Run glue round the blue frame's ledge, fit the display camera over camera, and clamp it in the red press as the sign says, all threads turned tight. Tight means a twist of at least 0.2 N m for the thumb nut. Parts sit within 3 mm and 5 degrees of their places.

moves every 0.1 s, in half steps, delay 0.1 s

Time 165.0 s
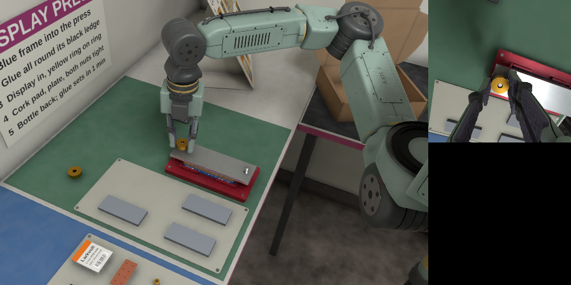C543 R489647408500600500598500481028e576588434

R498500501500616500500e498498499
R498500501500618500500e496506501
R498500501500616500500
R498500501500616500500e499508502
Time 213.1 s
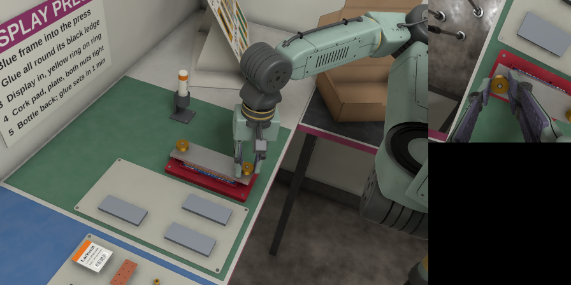C543 R526648392500600500402500518028e608586430

R501500502500584500500
R501500502502562499500
R501500502502540499510
R501500502500520500509
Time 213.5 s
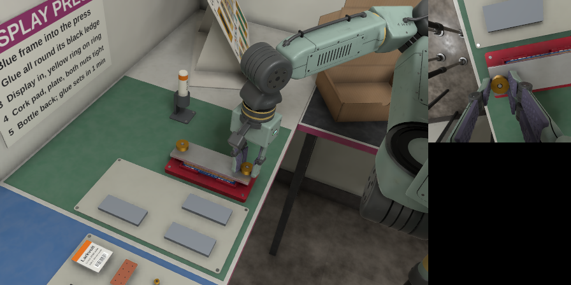C543 R526648392500600500420500560028e609581428

R500500500500506500500
hold
R500500500
hold
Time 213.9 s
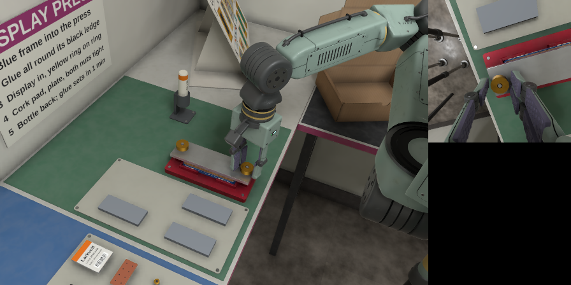C543 R526648392500600500423500564037e609580427

hold
hold
R500500500500452500500
R500500500500402500500e492548523
R501500502500384500500
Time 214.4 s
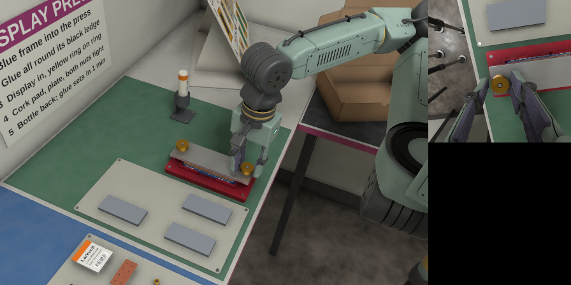C543 R526647392500600500410500543037e609582428

R501500502502386499500
R500500500502384499500
R500502500500384500500e486552516
R501500502500384500500
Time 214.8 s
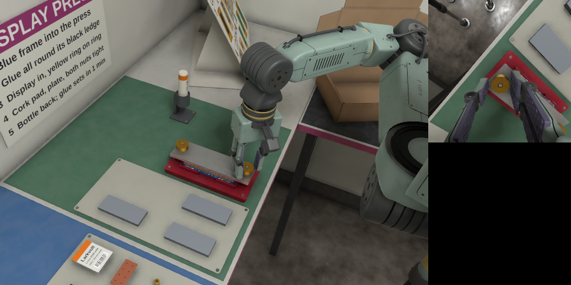C543 R526647392500600500409500458037e606595433

R499500502502386499500e491520507
R498500501502384499500e490508503
R500500500499384498500e498496501
R498500501499386498500e499500502
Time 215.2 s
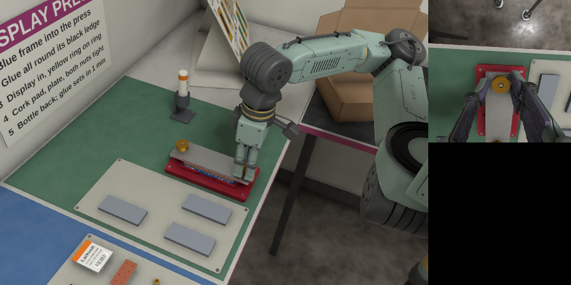C543 R526647393500600500484500401037e604601435

R498500501500384500500e498494499
R498500499500384500500e499504502
R499500498500384500500e500496500
R500500500500386500500e502496499
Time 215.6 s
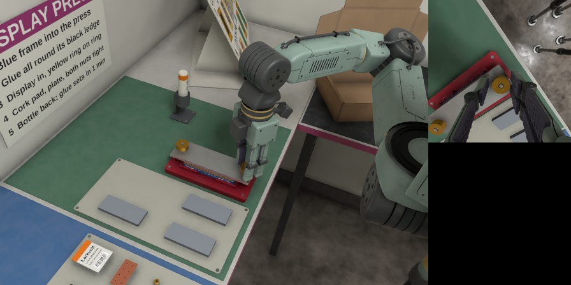C543 R525647393500600500558500418037e604602435

R500500500500386500500e500500500
R499500498500384500500e498500501
R499500498500384500500e498500501
R499500498500384500500e502494499
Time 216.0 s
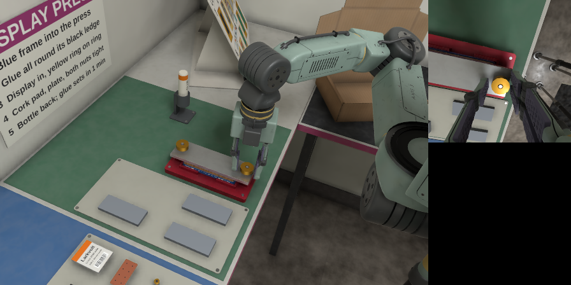C543 R525647393500600500600500491037e603601435

R500500500500384500500e501506502
R500500500500384500500e500500500
R499500498500386500500e499506502
R501500498500398500500e501506502
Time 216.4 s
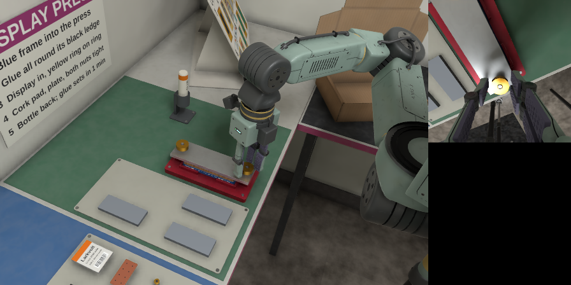C543 R525647392500600500571500570037e603601435

R502500499500416500500e506494498
R501500502500440500500
R500500500500460500487e501506502
R500502500500480500500
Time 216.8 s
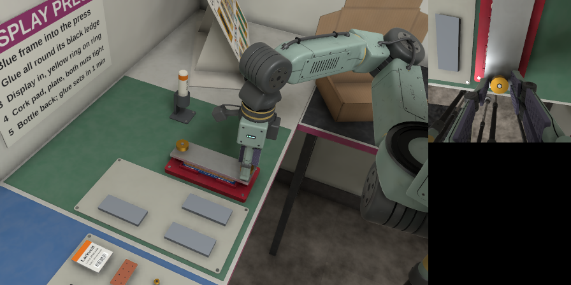C543 R526647392500600500522500597037e603602435

hold
hold
hold
hold
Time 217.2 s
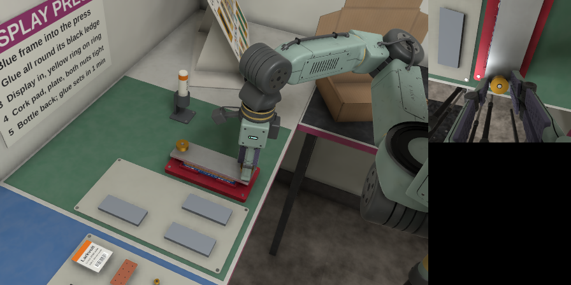C543 R526648392500600500517500599035e603602436

hold
hold
hold
R501498502500500500494
hold
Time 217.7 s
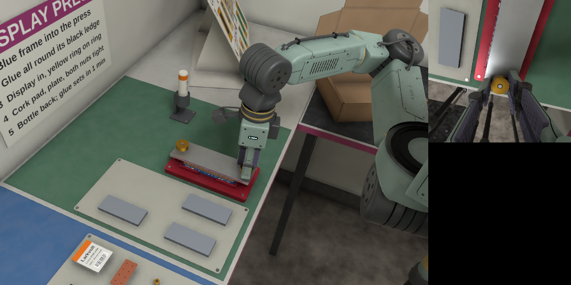C543 R526648392500600500517500599028e603602436

hold
hold
hold
R501498502500550500500
R499498502500598500500e513454488
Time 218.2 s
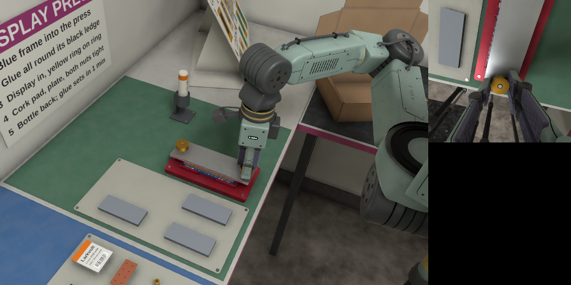C543 R526648392500600500522500598027e603602436

R499498502500614500500e516440483
R499498502500616500500e517440480
R499498502500618500500
R499498502500620500500
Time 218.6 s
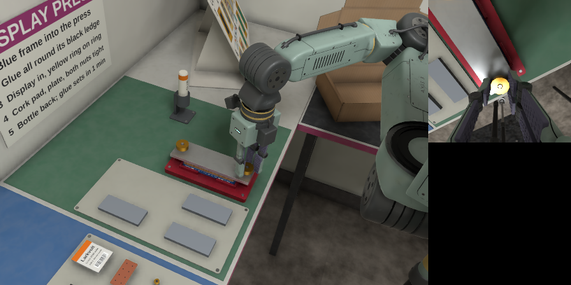C543 R525648392500600500587500548027e606592432

R499498502500620500500e505472488
R499500502500620500500e502498499
R499500502500618500500e500498500
R499500502500618500500e500500500
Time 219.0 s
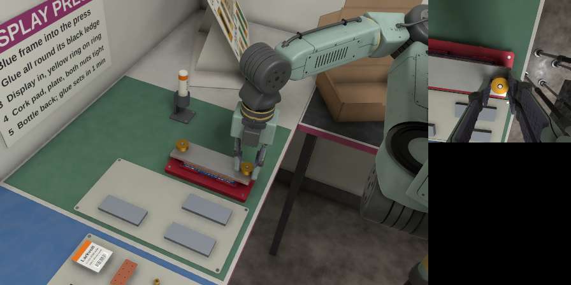C543 R526648392500600500593500463027e608586430

R499500502500618500500e500500500
R499500502500618500500e501494498
R499500502500618500500e500500500
R501500502500620500500e500502500
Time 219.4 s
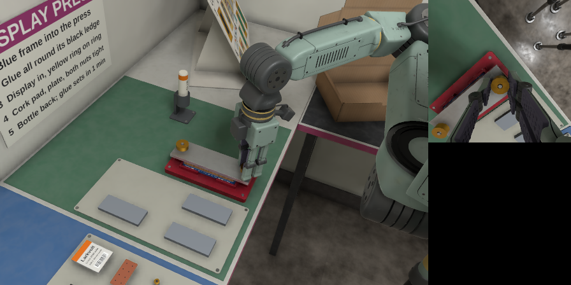C543 R526648392500600500532500405027e608585430

R501500502500620500500e500502500
R501500502500616500500e500504500
R501500502500618500500e501496498
R501500502500618500500e500500500
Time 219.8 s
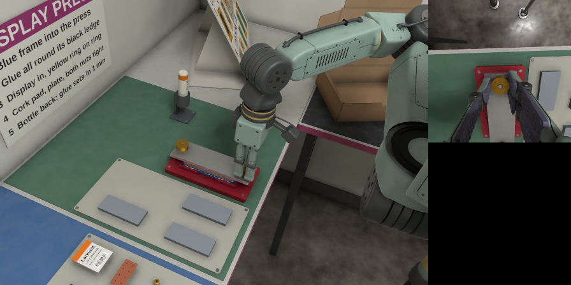C543 R526648392500600500446500416027e608586430

R501500502500616500500e501494498
R501500502500616500500e499498498
R501500502500618500500e499508502
R501500502500616500500e499498498
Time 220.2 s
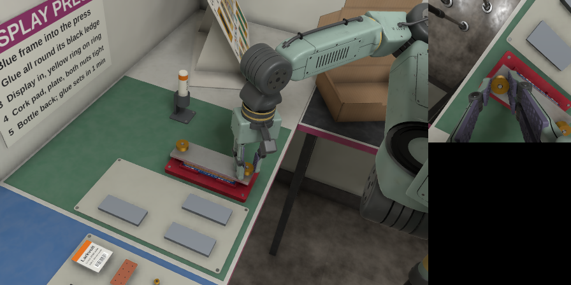C543 R526648392500600500401500487027e608585430

R501500502500602500500
R501500502500588500500
R501500502500564500500e502486493
R501500502500540500510e500514506
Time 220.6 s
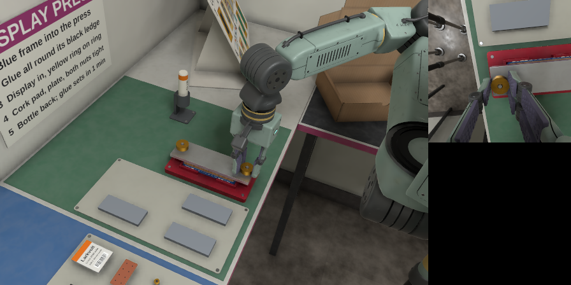C543 R526648392500600500416500554027e609582428

R501500502500522500500
hold
hold
hold
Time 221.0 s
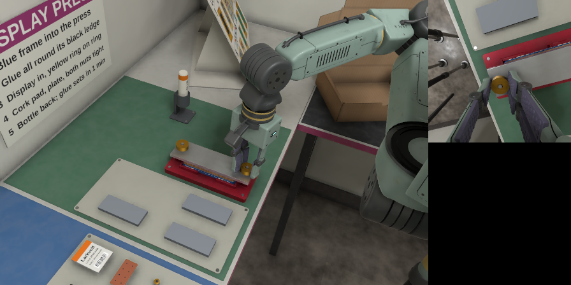C543 R526648392500600500424500565027e609583429

hold
hold
hold
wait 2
R500500500500458500500
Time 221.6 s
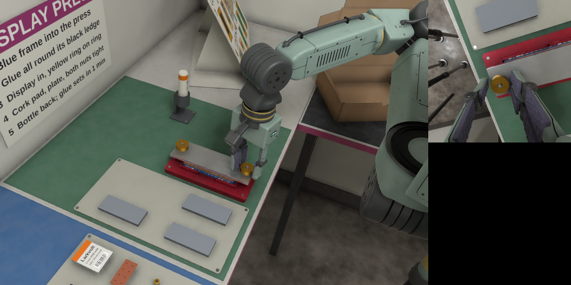C543 R526648392500600500424500565037e609583429

R501500502500414500500
R501500502500400500500
R500500500500400500500
R500500500502400499500
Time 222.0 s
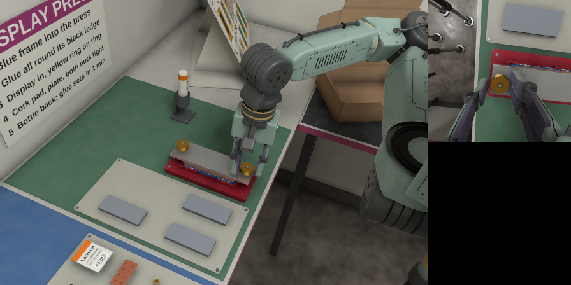C543 R526648393500600500402500520037e607592432

R501500502502402499500e487540512
R500500500500406500500
R500500500500420500500e493518504
R498500501500442500500e501482496
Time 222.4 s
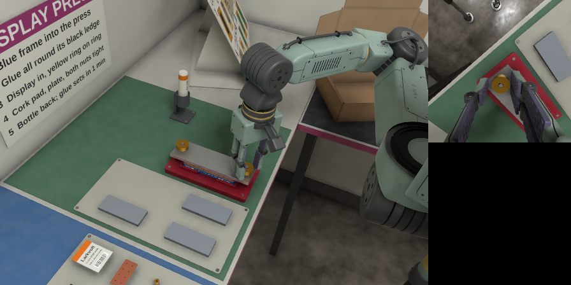C543 R526648393500600500414500448037e605602435

R500500500500460500500
R500500500500480500500
hold
hold
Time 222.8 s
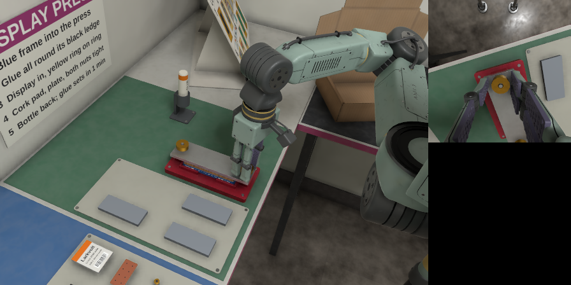C543 R526648393500600500435500424037e605601435

R500500500500502500480
hold
hold
hold
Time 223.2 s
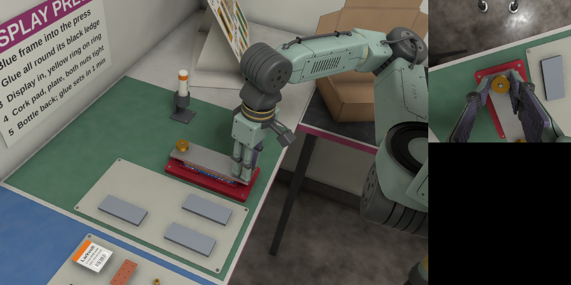C543 R526648393500600500435500424030e605601435

hold
hold
hold
hold
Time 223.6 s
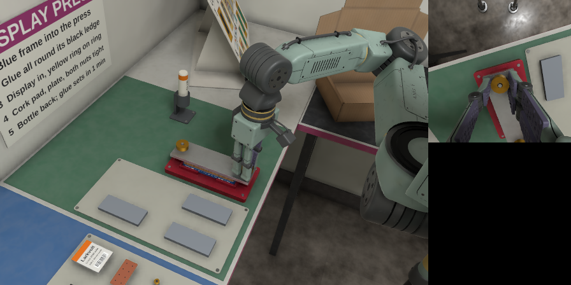C543 R526648392500600500435500424028e605601435

R502500501500540500500
R502500501500578500500e513462488
R502500501500582500500
R502500501499572498500
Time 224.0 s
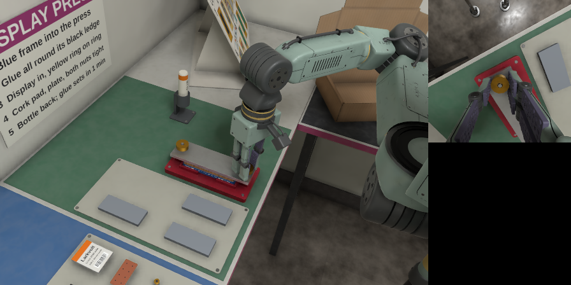C543 R526648392500600500416499445028e606597434

R502500501499560498500
R502500499500548500500
R502500499502536499500e504474491
R502500499500528500500
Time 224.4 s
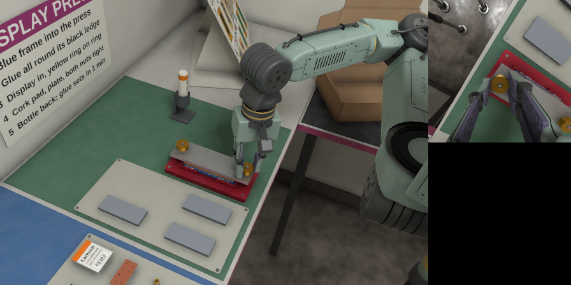C543 R526648392500600500401500487028e607591432

R502500499500516500500
hold
R501500502
hold
R501500502499504498500
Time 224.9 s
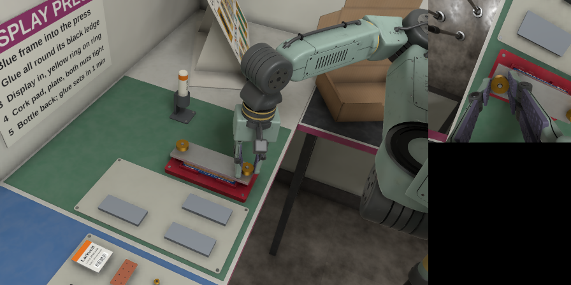C543 R526648392499600500400499499027e608589431

R501500502499514498500
R501500502502522499500
R501500502502518499500
hold
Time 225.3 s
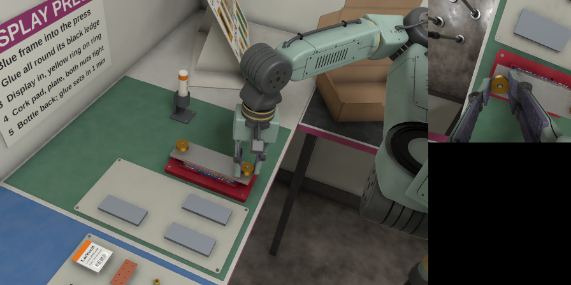C543 R526648392500600500400500508027e608588431

hold
R500500500500500500500
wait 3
R500500500500500500516
hold
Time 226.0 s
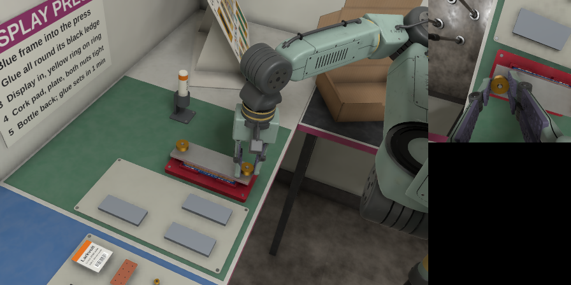C543 R526648392500600500400500509027e608587431

hold
hold
hold
hold
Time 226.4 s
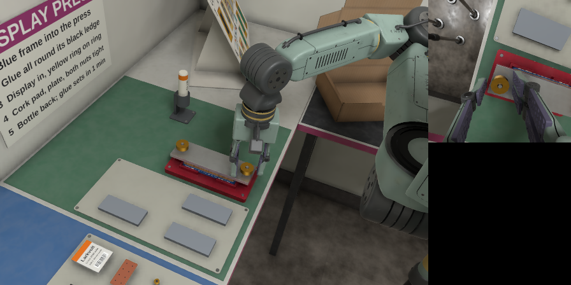C543 R526648392500600500400500509043e608587431

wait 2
R502484501500502500500
R506466500500502500537
R514444492
R524430483
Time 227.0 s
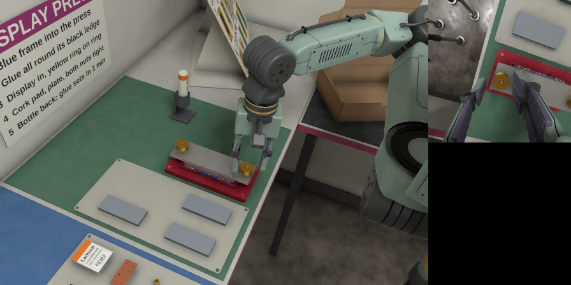C543 R527643392500600500401500510047e609586430

R534430474
R537438471
R530454475
R520470484
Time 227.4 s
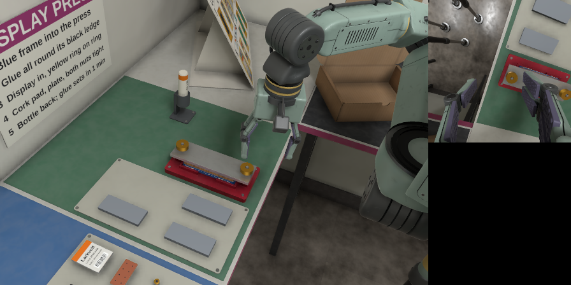C543 R534628386499600500401499510080e614582426

R510486493499500498500
hold
hold
hold
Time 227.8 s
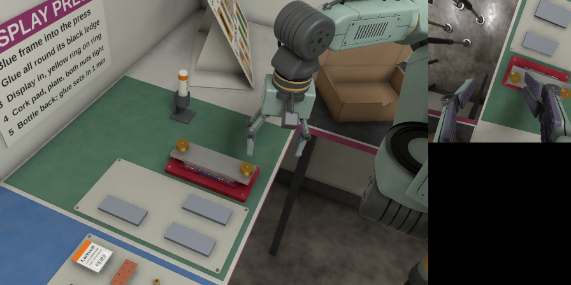C543 R536625385500600500401500510080e615580425

hold
hold
hold
hold
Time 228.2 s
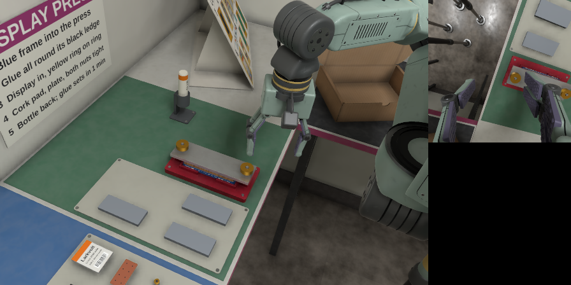C543 R536625385500600500401500510080e615580425

hold
hold
hold
hold
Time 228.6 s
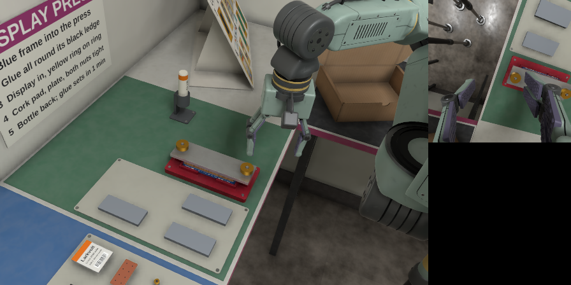C543 R536625385500600500401500510080e615580425

done
